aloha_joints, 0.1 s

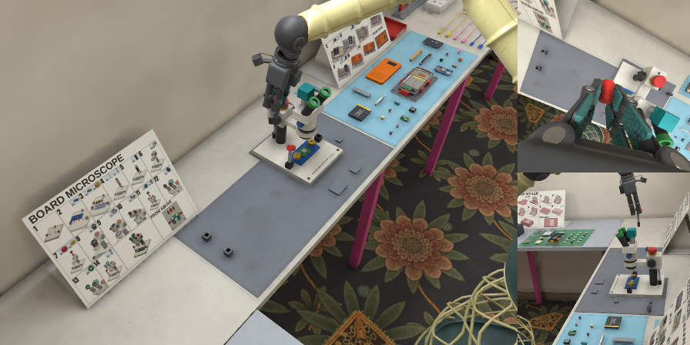R joints 132 39 49 89 -67 -74 57, 847 -283 332, 17 -5 -98, -33 -94 -1, 18. Torso joints 577. Camera 677 793 1204, 13 -67 -73, -98 -20 0
[2.295, 0.673, 0.850, 1.555, -1.163, -1.288, 0.997, 0.17, 0.577]

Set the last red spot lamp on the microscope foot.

[2.336, 0.784, 0.885, 1.590, -1.169, -1.341, 0.672, 0.09, 0.577]
